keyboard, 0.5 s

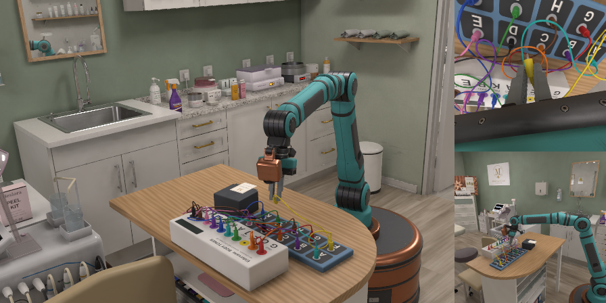R 116 595 1311, -10 97 -23, 92 1 -39, 11. Base. Camera 740, -2 32 95, 100 6 0

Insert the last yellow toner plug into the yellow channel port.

> a45 r22 s70 k21 e19 j16 x11
